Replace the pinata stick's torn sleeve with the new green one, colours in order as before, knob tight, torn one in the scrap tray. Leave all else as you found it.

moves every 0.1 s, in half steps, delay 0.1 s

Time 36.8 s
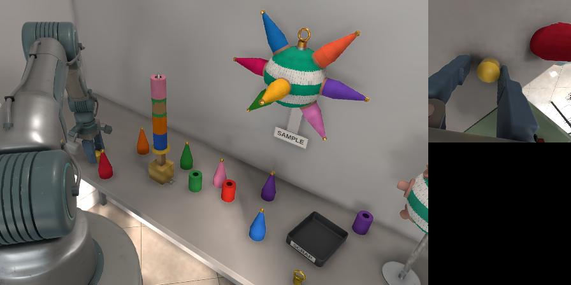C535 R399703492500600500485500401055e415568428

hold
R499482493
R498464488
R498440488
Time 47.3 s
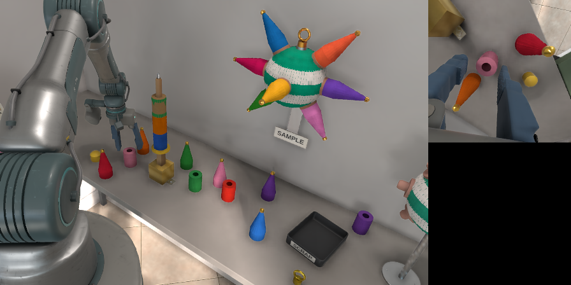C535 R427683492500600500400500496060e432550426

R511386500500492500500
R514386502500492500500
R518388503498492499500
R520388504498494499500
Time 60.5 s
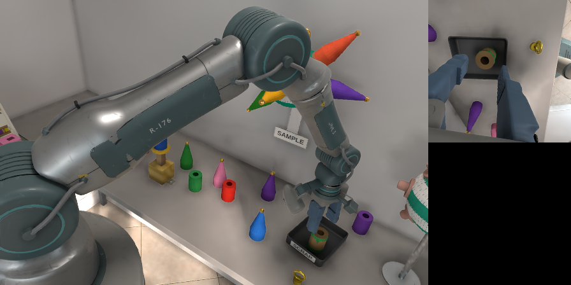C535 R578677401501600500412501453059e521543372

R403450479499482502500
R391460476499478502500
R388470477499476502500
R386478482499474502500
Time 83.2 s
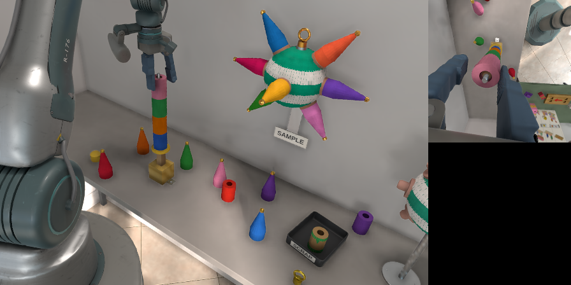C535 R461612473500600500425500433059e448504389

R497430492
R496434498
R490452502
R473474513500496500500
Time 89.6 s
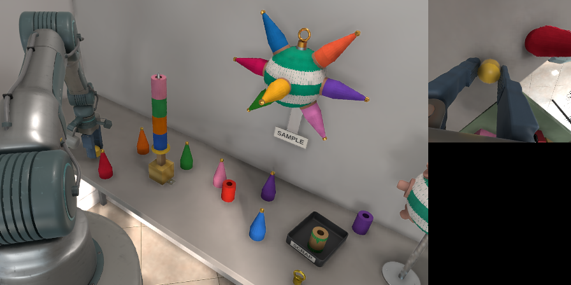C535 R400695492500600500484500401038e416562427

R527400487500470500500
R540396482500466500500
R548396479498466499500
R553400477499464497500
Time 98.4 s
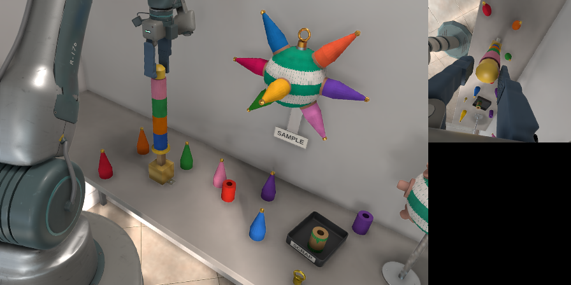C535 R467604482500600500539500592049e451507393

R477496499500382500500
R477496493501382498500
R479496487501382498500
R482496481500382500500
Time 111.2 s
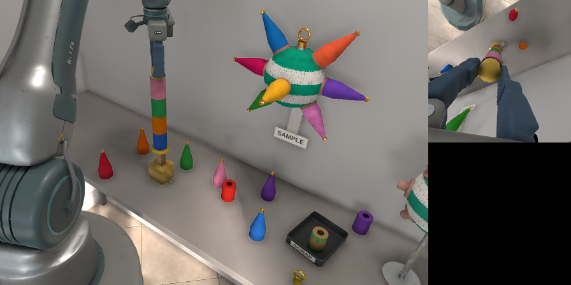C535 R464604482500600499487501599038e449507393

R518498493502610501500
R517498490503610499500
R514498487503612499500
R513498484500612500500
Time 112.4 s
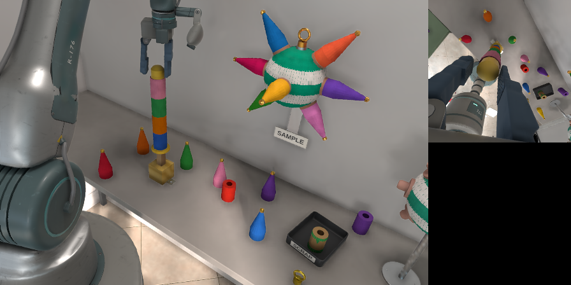C535 R470604477499600500600501498050e451505389

R504496500501480498500
R507496503500460500500
R504498510500430500500
R496498516500406500500
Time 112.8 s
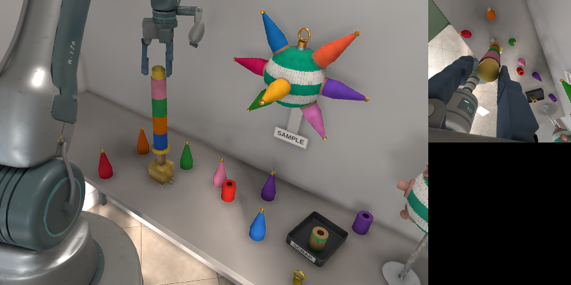C535 R471604478500600500598500517050e452505390

R487498516500392500500
R486496513501386498500
R483496510501382498500
R480496507500380500500
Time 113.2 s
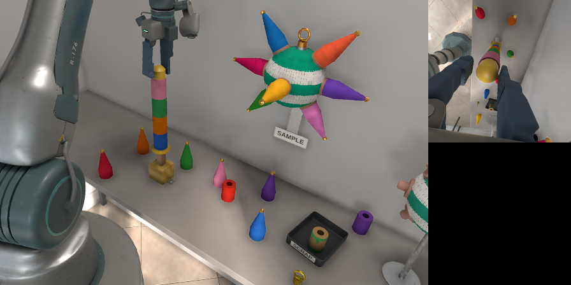C535 R468604482500600500558500582050e451507393

R477498503500380500500
R477498497500382500500
R478496491500382500500
R479496487500382500500
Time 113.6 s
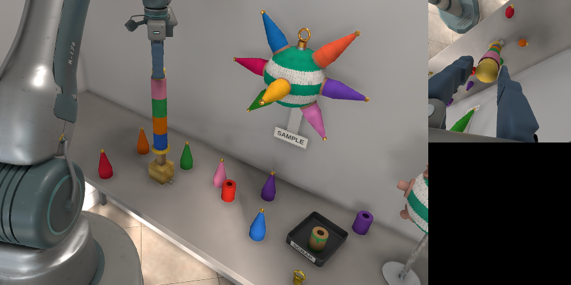C535 R464604483500600500476500597050e449508394

R481496483500382500500
R484498480500382500500
R489498476500382500500
R493498475500382500500
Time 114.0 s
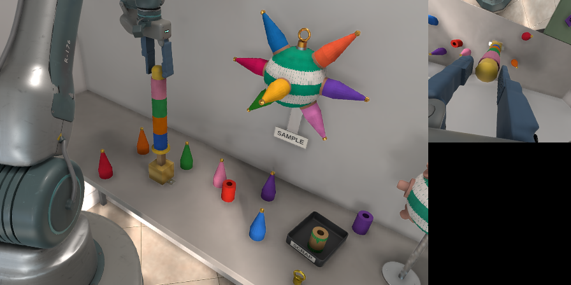C535 R460604480500600500411500546050e447506391

R498496473500382500500
R503498473500382500500
R509496473500382500500
R513496475499382497500
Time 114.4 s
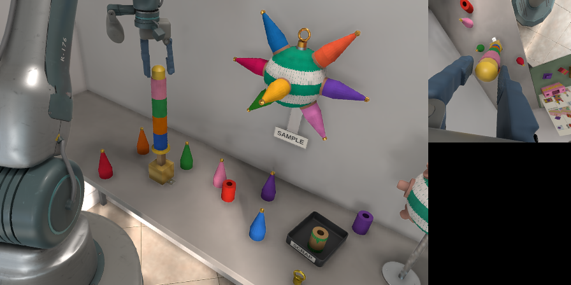C535 R460604475499600500407500464050e447503387

R517498479499382497500
R520498484498382499500
R523496488500382500500
R523496492500380500500
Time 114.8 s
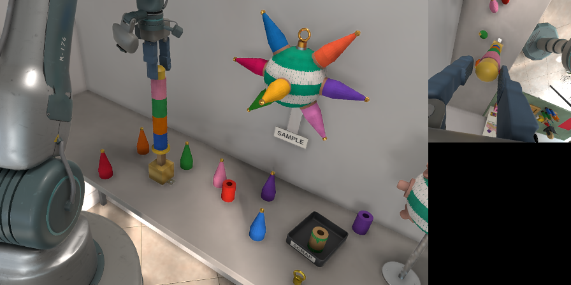C535 R463604472500600500466500406050e448501385

R523498497501380498500
R523498501499382497500
R521498507499386497500
R518496510501396498500
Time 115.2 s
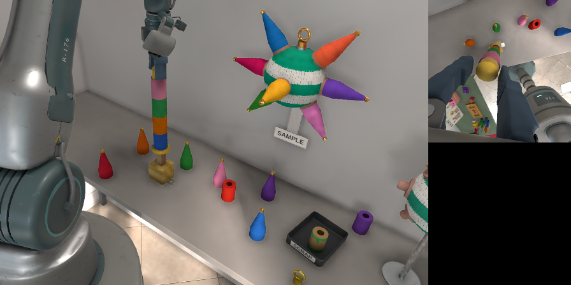C535 R468604472500600500548500412050e450502385

R509498510501418498500
R502498510501442498480
R498498506500468500500
hold
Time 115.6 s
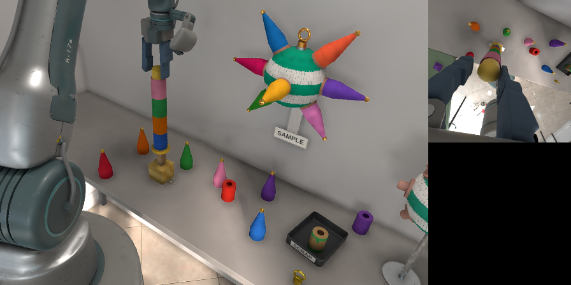C535 R469604475500600500586500450046e451503387

hold
hold
R502496496
hold
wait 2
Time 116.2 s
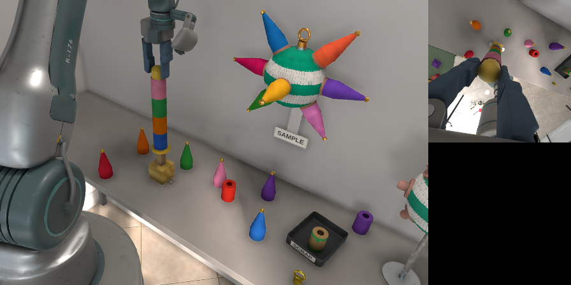C535 R469604475500600500587500451038e451504388

hold
R500494496
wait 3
R499496493500518500500
R498496490500542500500
R493496486500570500500
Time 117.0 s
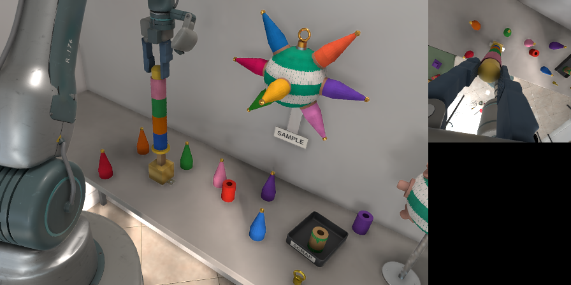C535 R469604475500600500585500447038e451503387

R488496486500596500500
R484496487499616502500
R482496490501620503500
R483498495501622503500
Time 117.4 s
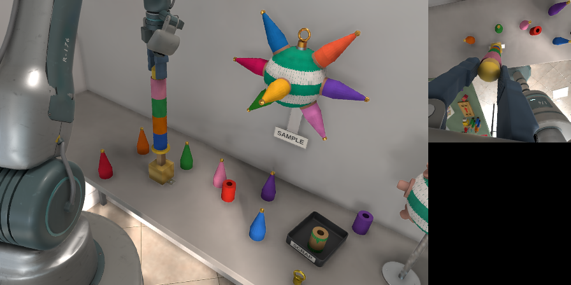C535 R467604472500600500540500409039e450502386

R481498499501622503500
R484498502501616503500
R485498505501606503500
R491498505501588503500
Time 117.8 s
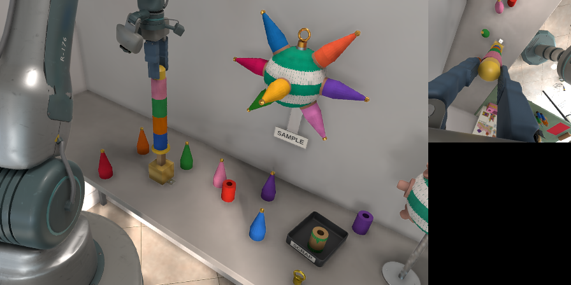C535 R463604473500600500460500409039e448502385

R496498500501566503500
R499498497500538500500
R500498496500518500500
hold
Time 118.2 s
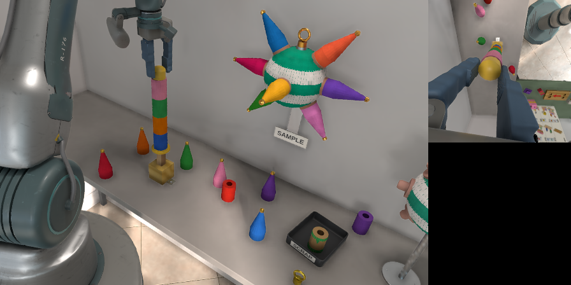C535 R461604474500600500423500436039e448502386

hold
R502498494500504500516
hold
hold
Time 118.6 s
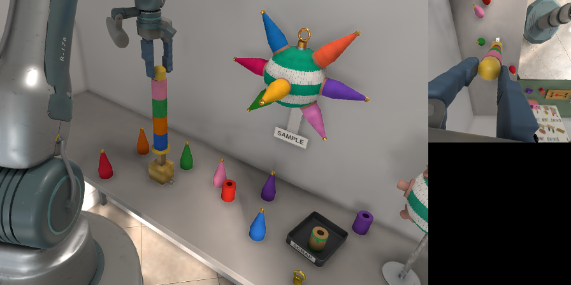C535 R461604474500600500422500437048e447502386

hold
hold
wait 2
R496484494
R493468491
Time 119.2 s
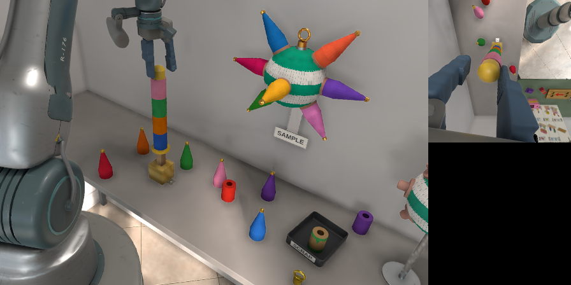C535 R461604474500600500422500438055e448502386

R495444491
R498426488
R496418472
R491424449
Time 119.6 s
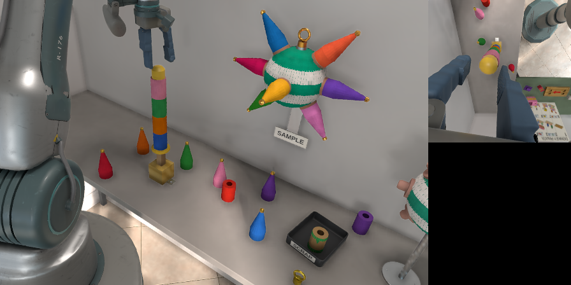C535 R460594473500600500422500438055e447500382

R486444420
R484466404
R485480407
R487484423
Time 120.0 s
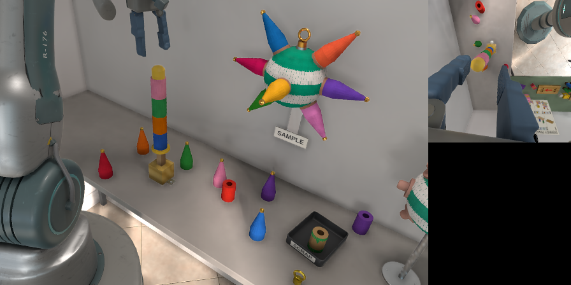C535 R458582459500600501422501438055e444492367

R491490444
R494492463
R498496480
hold
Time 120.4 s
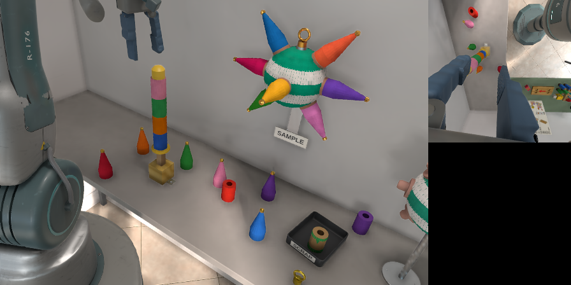C535 R456580447500600501422501438055e442489356

hold
hold
hold
hold
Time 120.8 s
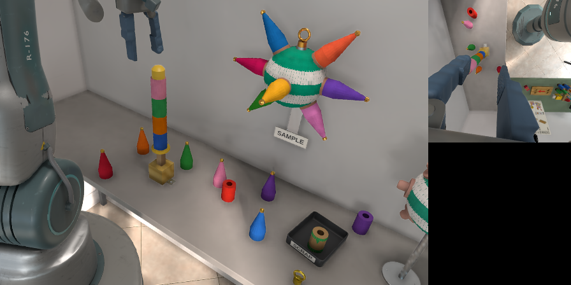C535 R455580446500600500422500438055e442489355

hold
hold
hold
hold
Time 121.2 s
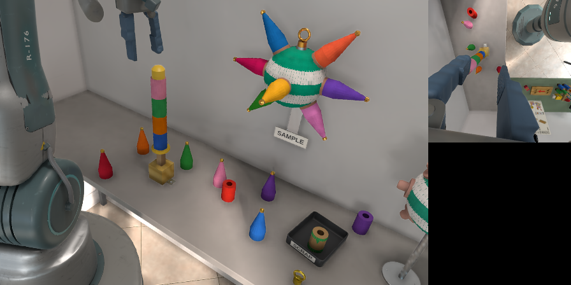C535 R455580446500600500422500438055e442489355

hold
hold
hold
hold
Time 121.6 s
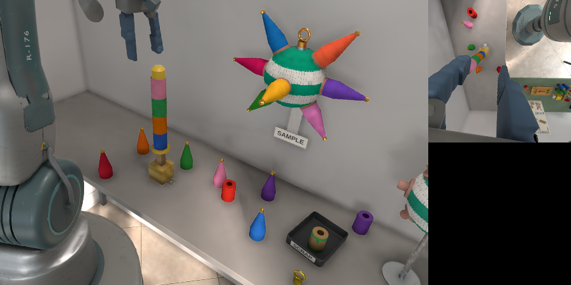C535 R455580446500600500422500438055e442489355

done
